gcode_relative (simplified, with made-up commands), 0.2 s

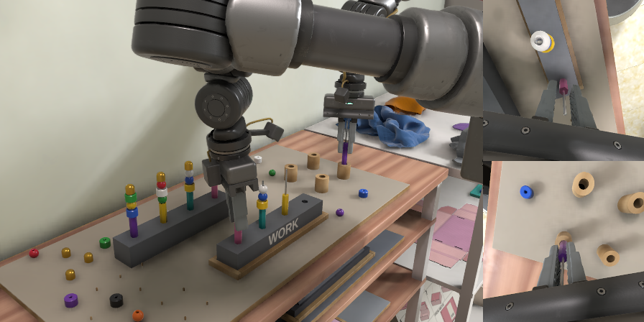R 466 -89 86, -7 12 -99, 87 50 0, 10. L 421 341 99, -5 -9 -99, -86 51 0, 20. Base. Camera -70 906 521, 60 -70 -39, -76 -65 0

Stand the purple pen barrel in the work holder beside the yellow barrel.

T1 G91 G1 X-0.2 Y4.0 Z24.8 A0.0 B0.0 C0.0 S7.6
T2 G91 G1 X2.3 Y1.0 Z38.9 A0.3 B-0.5 C-4.8 S25.4
